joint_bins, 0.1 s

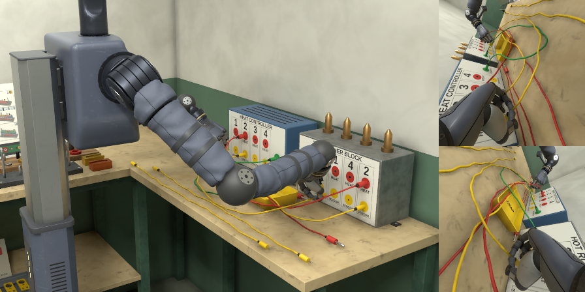R joints 33 35 -30 77 76 -64 -90, 608 -231 895, 43 0 -90, 0 100 0, 0, tips 18 38 106, 19 52 109, 6 46 62, -11 43 55, -22 42 51. L joints 20 36 -14 87 70 -67 -86, 573 285 896, 44 6 -90, -13 99 0, 0, tips 17 -39 106, 19 -51 108, 7 -44 65, -10 -42 59, -22 -41 53. Torso joints 791. Base. Camera -403 -1475 1542, 46 84 -29, 87 -49 0

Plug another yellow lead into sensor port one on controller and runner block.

128 128 128 128 128 128 128 0 128 128 128 128 128 128 128 128 128 128 128 128 128 128 128 128 128 128 128 128 128 128 0 128 128 128 128 128 128 128 127 127 127 128 127 128 128 128 128 128 128 128
